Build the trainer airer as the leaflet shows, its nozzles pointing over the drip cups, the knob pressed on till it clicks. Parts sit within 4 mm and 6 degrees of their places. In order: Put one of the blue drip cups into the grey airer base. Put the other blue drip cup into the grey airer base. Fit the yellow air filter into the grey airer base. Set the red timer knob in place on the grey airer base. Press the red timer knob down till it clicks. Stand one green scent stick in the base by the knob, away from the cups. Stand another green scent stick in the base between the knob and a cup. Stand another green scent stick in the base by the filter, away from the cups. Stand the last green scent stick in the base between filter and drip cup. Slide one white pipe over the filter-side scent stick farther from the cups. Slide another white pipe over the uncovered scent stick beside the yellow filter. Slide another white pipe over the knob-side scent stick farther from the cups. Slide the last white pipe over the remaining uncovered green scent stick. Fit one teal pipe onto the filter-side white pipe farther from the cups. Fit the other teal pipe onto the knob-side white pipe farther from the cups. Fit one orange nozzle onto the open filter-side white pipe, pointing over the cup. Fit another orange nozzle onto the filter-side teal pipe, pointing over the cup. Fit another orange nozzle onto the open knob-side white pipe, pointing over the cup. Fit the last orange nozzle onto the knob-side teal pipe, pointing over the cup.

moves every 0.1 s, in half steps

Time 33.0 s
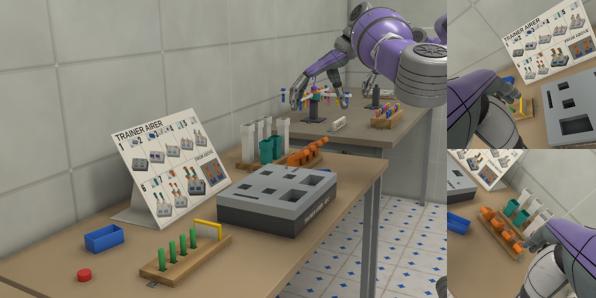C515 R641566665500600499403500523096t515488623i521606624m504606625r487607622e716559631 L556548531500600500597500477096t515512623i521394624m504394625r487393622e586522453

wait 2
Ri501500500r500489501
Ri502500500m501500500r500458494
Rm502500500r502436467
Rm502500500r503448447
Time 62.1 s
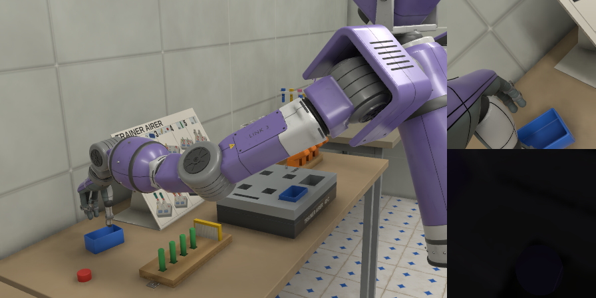C515 R586576624500600500439500420062t515508625i524585626m506585626r490540566e638550591 L415616526500600500570500429062t515492624i524415626m506415625r490460566e489566462

hold
L502514501
L500526500
L500536500500498500500
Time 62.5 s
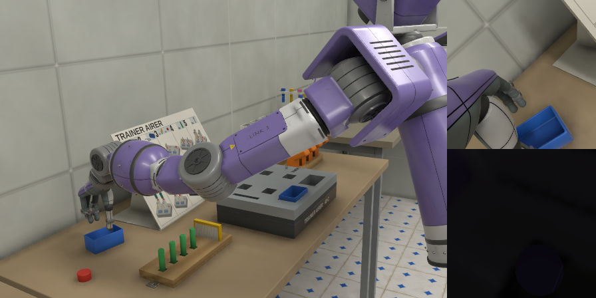C515 R586576624500600500439500420062t515508625i524585626m506585626r490540566e638550591 L415619526500600500570500429062t515492624i524415626m506415625r490460566e489567463

L500534500
L502534501
L500528500
L500516500
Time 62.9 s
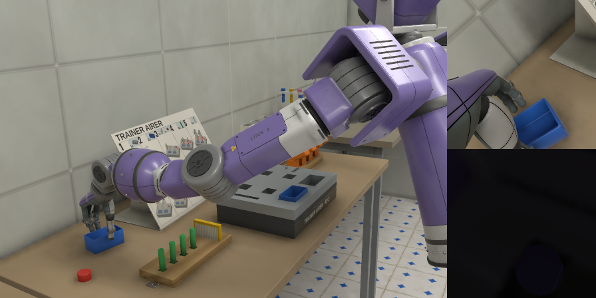C515 R586576624500600500439500420062t515508625i524585626m506585626r490540566e638550591 L415626526500600500571500429062t515492624i524415626m506415625r490460566e490568465

hold
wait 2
Lt500495500i500505500m500505500
hold
Lt500495500m500505500
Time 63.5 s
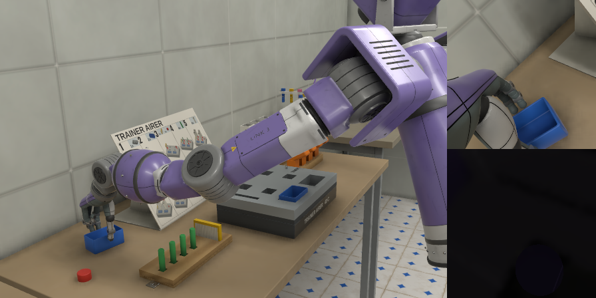C515 R586576624500600500439500420062t515508625i524585626m506585626r490540566e638550591 L415626526500600500571500429055t515488625i524418626m506418625r490460566e490568465

Lt500496500i500505500m500505500
Lt500496500i500505500m500505500
Lt500496500i500505500m500505500
Lt500501500i500505500m501500500
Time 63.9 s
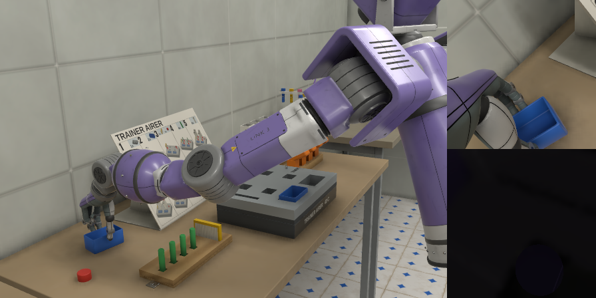C515 R586576624500600500439500420062t515508625i524585626m506585626r490540566e638550591 L415626526500600500571500429048t515486625i524423626m506423626r490460566e490568465

Lt500496499i500502499m500502499
Lt500488498i499504499m500504498r500500498
Lt501481497i499506499m500508498r500500497
L500488500i499508499r500500497
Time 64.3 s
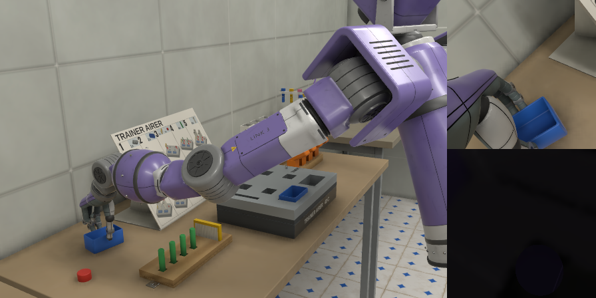C515 R586576624500600500439500420062t515508625i524585626m506585626r490540566e638550591 L415626526500600500571500429046t515484624i524424625m506424625r490460564e490568465

L502466501t501482498i499509499m500509499r500500497
L508436503i499510499m499510498r500500497
L518410505
L541402515r500499497
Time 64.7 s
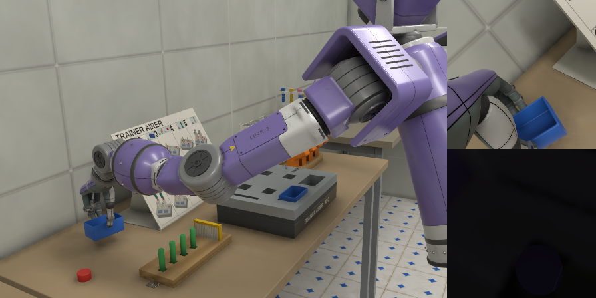C515 R586576624500600500439500420062t515508625i524585626m506585626r490540566e638550591 L417614527500600500571500429045t515484625i523424626m506424625r490460561e489567461

L570412524499498497500e495490461
L595434533499496497500
L610462540499494497500t501482497m500508498r500499497
L619482544499494494500
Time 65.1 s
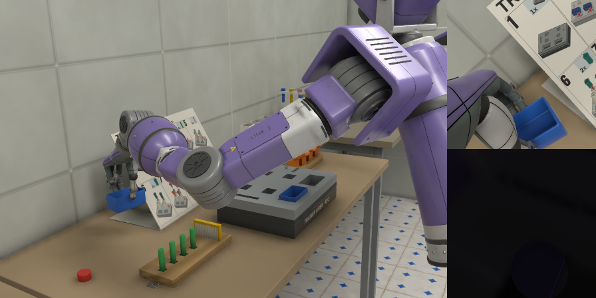C515 R586576624500600500439500420062t515508625i524585626m506585626r490540566e638550591 L434600533500600500573500431045t515484625i523424626m506424625r490459558e489567454

L623492546499494494500
L623496546501496496500r500499499
L621498545501496496500
L622496544499496494500
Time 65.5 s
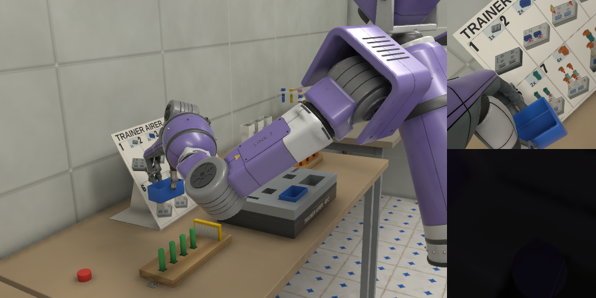C515 R586576624500600500439500420062t515508625i524585626m506585626r490540566e638550591 L459599542503600500575498434045t515484625i523424626m506424625r490457556e493573456

L619494544498494496500
L619496544499494497500
L623496546499496497500
L621496545499496497500e530522565
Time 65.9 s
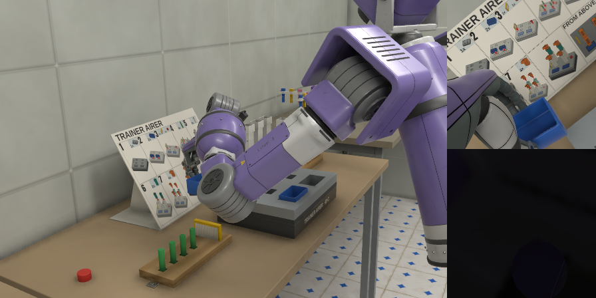C515 R586576624500600500439500420062t515508625i524585626m506585626r490540566e638550591 L484598551505600500578496437045t515484625i523424626m506424625r490457556e499579467

L619494544499496497500e533518570
L619496544498496496500e540518574
L619496544498496496500e549516579
L617496543499494497500e554512578
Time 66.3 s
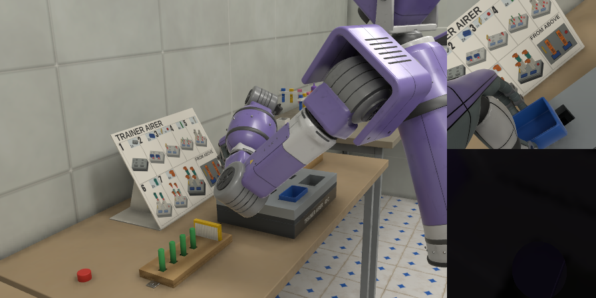C515 R586576624500600500439500420062t515508625i524585626m506585626r490540566e638550591 L509597560506600499580494440045t515484625i523424626m506424625r490457556e507583481

L621494545499494497500e559508579
L624494548501496496500e529474581
L621494545501496496500e491432583
L617496543499494497500e490414589
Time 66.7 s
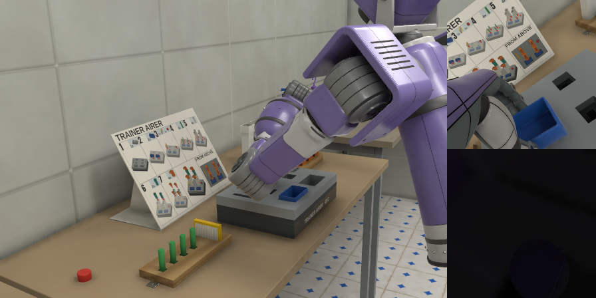C515 R586576624500600500439500420062t515508625i524585626m506585626r490540566e638550591 L534596570508600500582493443045t515484625i523424626m506424625r490457556e513578498

L616496542498494496500e518422590
L612500540498496496500e539438583
L597506535499496497500e545454567
L566520524e530470541
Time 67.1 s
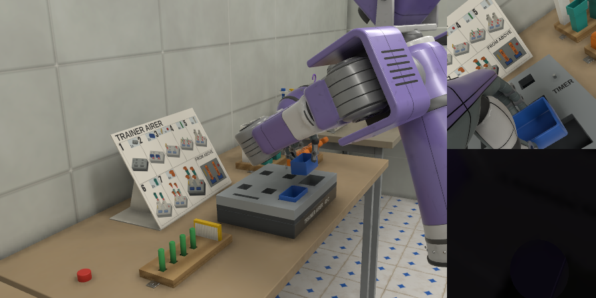C515 R586576624500600500439500420062t515508625i524585626m506585626r490540566e638550591 L557596577509600499584492446045t515484625i523424626m506424625r490457556e519564515

L535532513e511480519
L509530504499500497500e498490503
L500516500e494496498
L498504499
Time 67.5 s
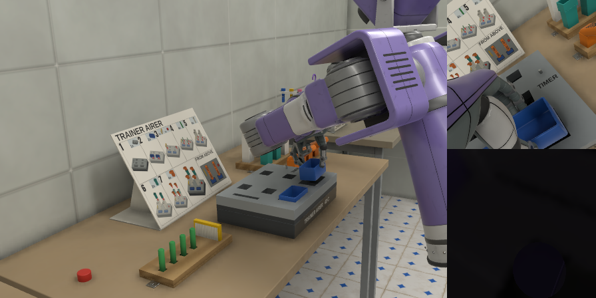C515 R586576624500600500439500420062t515508625i524585626m506585626r490540566e638550591 L561601579510599499584491447045t515484625i523424626m506424625r490457556e520562518

hold
hold
L499506502503500499500
L498512503e494496498
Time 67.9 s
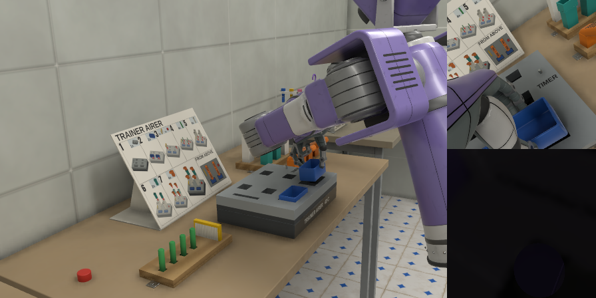C515 R586576624500600500439500420062t515508625i524585626m506585626r490540566e638550591 L561602579511599500584491446045t515484625i523424626m506424625r490457556e520562517

L499516502501500498500e493490500
L497512501e494488501
L497508501e496494499
L496504499e496498499
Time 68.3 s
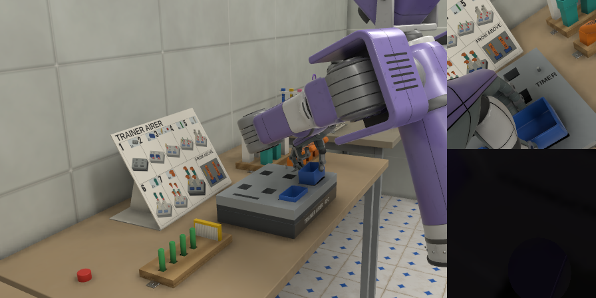C515 R586576624500600500439500420062t515508625i524585626m506585626r490540566e638550591 L561604579511599500584490447045t515484625i523424626m506424625r490457556e519560517

L496502499
L497502498
L501506498501500506500
L506512499501498513500
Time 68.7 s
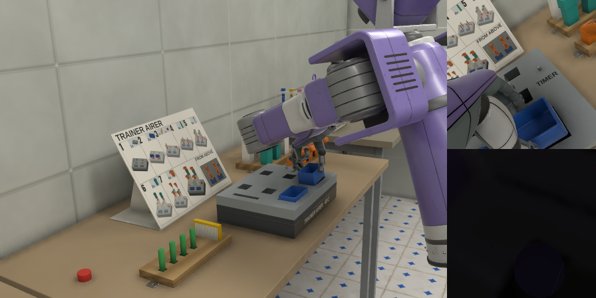C515 R586576624500600500439500420062t515508625i524585626m506585626r490540566e638550591 L560605579509600500584493446045t515484625i523425626m506424625r490457556e519560517

L509518501502498516500
L509522501500500514500
L504520501501500510500
L503518499
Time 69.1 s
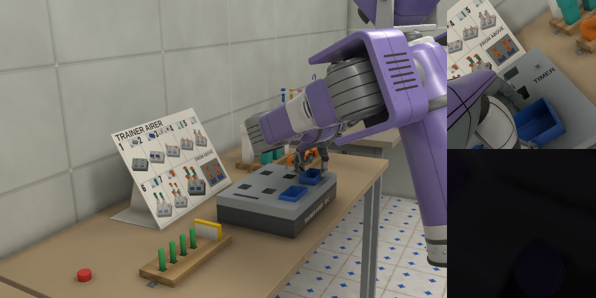C515 R586576624500600500439500420062t515508625i524585626m506585626r490540566e638550591 L561609579500600501585500447045t515484625i523425626m506424625r490457556e523561519

L500514500
L500510500
hold
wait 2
Lt501491499i500504499m500504499
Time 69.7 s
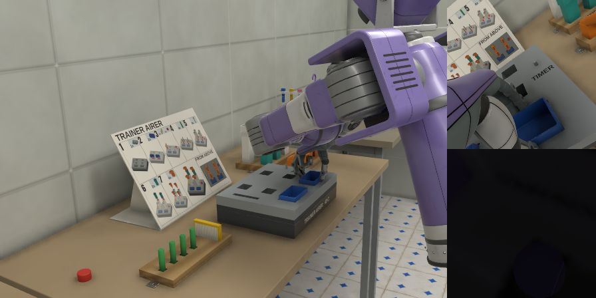C515 R586576624500600500439500420062t515508625i524585626m506585626r490540566e638550591 L561611579500600501585500447045t515484625i523424626m506424625r490457556e523562519

Lt501500500i500501500m500501500
Lt500501500i500499500m500499500
Lt500501500i500498500m500498500
Lt500501500i500498500m500497500
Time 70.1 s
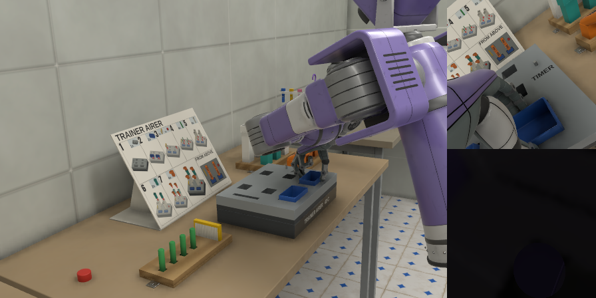C515 R586576624500600500439500420062t515508625i524585626m506585626r490540566e638550591 L561611579500600501585500447049t515487625i524423626m506423625r490457556e523562519

Lt500502500i500497500m500497500
Lt500507500i500492500m500493500r500501504
Lt500505500i500493500r500502506
Lr500502508
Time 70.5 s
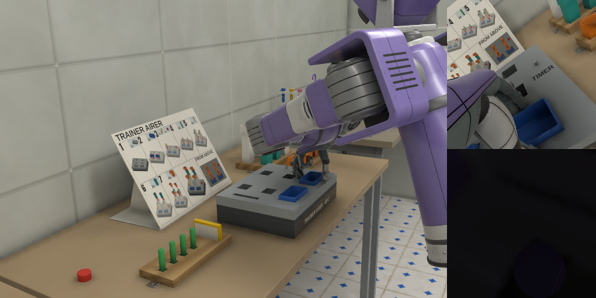C515 R586576624500600500439500420062t515508625i524585626m506585626r490540566e638550591 L561611579500600501585500447060t515491625i524416626m506416625r490458559e523562519

hold
Lr500501504
Lr500500502
L500494500
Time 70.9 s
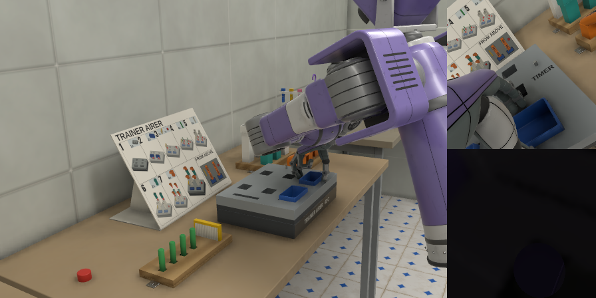C515 R586576624500600500439500420062t515508625i524585626m506585626r490540566e638550591 L561611579500600501585500447062t515492625i524415626m506415625r490460565e523562519

L500484500r500500501
L500474500e496482507
L500474500e495474508
L500480500e495478508
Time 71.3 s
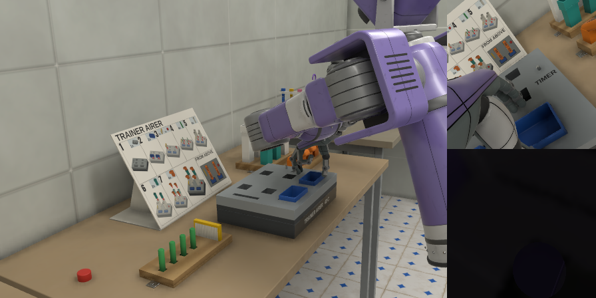C515 R586576624500600500439500420062t515508625i524585626m506585626r490540566e638550591 L561607579500600501585500447062t515492625i524415626m506415625r490460566e522559520

L500490500
hold
hold
hold
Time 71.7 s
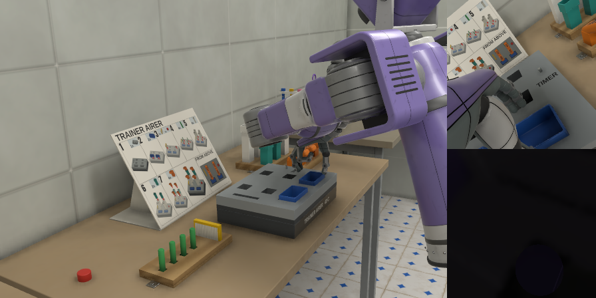C515 R586576624500600500439500420062t515508625i524585626m506585626r490540566e638550591 L561605579500600501585500447062t515492625i524415626m506415625r490460566e522558520

L491484492500506500500t500496500i500505500m500506500
L476470482500514500500t500490500i500511500m500511500e458468487
L446476462500530500500t500489500i500511500m500512500e416454460
L421496446500546500500t500489500i500512500m500512500e387460424
